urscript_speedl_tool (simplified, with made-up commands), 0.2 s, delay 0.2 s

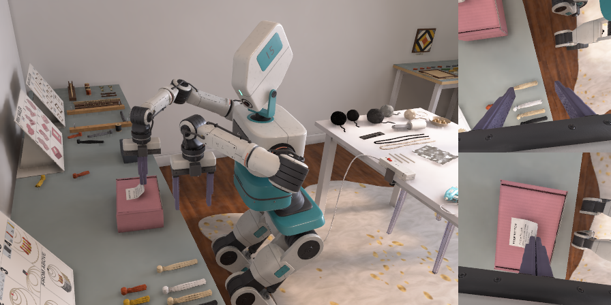R -287 773 1250, -2 100 -1, 96 2 27, 0. L -83 704 1016, 0 100 0, 96 0 27, 88. Base. Camera 907, 2 46 89, 100 -4 0

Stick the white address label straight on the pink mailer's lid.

right: speedl(in_tool([-0.002, -0.074, -0.088, 1.21, 0.01, 0.04]), a=5)
right: rq_move(255)
left: speedl(in_tool([0.000, 0.000, 0.000, 0.00, 0.00, 0.00]), a=5)
left: rq_move(79)
set_base([0.000, 0.000, 0.00])
